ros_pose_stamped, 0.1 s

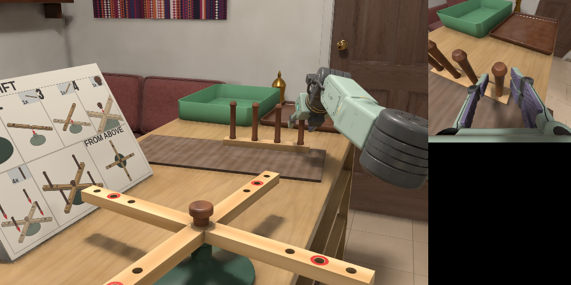R 704 -80 88, 57 -58 -58, -72 -70 0, 44. Base. Camera 172 966 400, 60 -74 -31, -78 -63 0
pose: {position: {x: 0.7044, y: -0.0797, z: 0.0879}, orientation: {x: 0.819, y: -0.345, z: 0.423, w: 0.179}}
gripper: {position: 0.0438}
base: {forward: 0.0000, left: 0.0000, turn_left: 0.000}

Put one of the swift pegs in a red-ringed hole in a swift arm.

pose: {position: {x: 0.7068, y: -0.0825, z: 0.0791}, orientation: {x: 0.820, y: -0.342, z: 0.424, w: 0.177}}
base: {forward: 0.0002, left: 0.0000, turn_left: 0.000}
